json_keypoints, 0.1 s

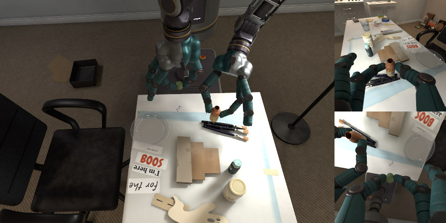R 637 -69 177, 1 1 -100, 20 -98 -1, 20, tips 0 -26 231, 37 125 232, 0 22 233, -37 125 232. L 735 79 128, 79 -35 -50, -41 -91 0, 26, tips 0 29 231, 37 -124 232, 0 -25 233, -37 -124 232. Camera 1168 -69 808, -53 -6 -84, -2 100 -6
{"right": {"points": [636.6, -70.2, 296.8, 633.4, -49.6, 177.0, 641.3, -88.7, 176.7], "thumb": [0.0, -26.1, 230.7], "index": [36.8, 125.0, 231.6], "middle": [0.0, 22.1, 232.9], "ring": [-36.8, 125.1, 231.6]}, "left": {"points": [639.9, 121.4, 188.7, 725.3, 58.1, 128.3, 744.1, 100.3, 128.4], "thumb": [0.0, 29.0, 230.5], "index": [36.8, -124.2, 232.4], "middle": [0.0, -25.4, 233.4], "ring": [-36.8, -124.2, 232.4]}}

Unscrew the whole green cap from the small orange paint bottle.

{"right": {"points": [619.3, -93.5, 279.3, 620.4, -80.3, 159.4, 618.0, -105.2, 159.3], "thumb": [0.0, -6.0, 222.8], "index": [36.9, 124.6, 231.8], "middle": [0.0, -6.9, 220.2]}, "left": {"points": [640.0, 121.6, 188.9, 728.3, 65.0, 128.5, 741.2, 93.9, 128.5], "thumb": [0.0, 9.9, 223.4], "index": [36.9, -125.0, 232.5], "middle": [0.0, 4.5, 221.3], "ring": [-36.9, -125.0, 232.4]}}
